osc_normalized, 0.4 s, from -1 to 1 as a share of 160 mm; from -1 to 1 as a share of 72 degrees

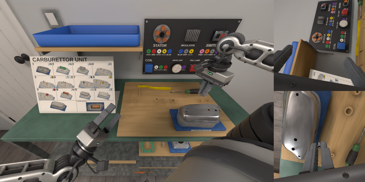R 234 -488 152, -1 0 -100, 99 -10 -1, 8. L 344 -102 155, 30 -91 30, 32 -20 -93, 110. Base. Head -33 40. Camera 111 -46 449, 64 -42 -64, -54 -84 0

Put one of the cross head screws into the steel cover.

[-0.035, 0.316, -0.026, 0.006, 0.000, 0.642, 0.89, 0.000, 0.000, 0.000, 0.000, 0.000, 0.000, -1.00, 0.000, 0.000, 0.000, 0.000, 0.000]
